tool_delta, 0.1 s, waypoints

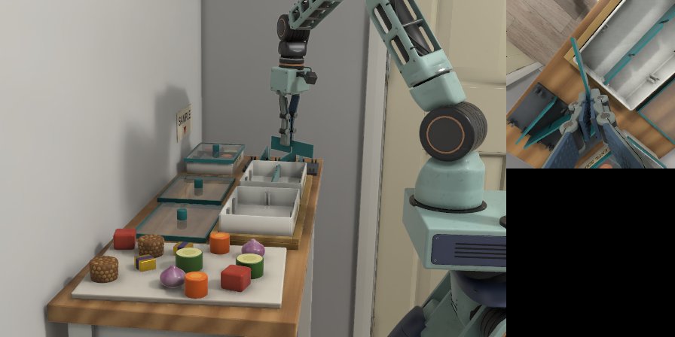R 93 339 1715, -3 100 1, -65 -1 -76, 2. Base. Camera 459, 0 24 97, 100 -1 0

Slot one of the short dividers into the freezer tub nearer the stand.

R510551501498499465498 B500500500
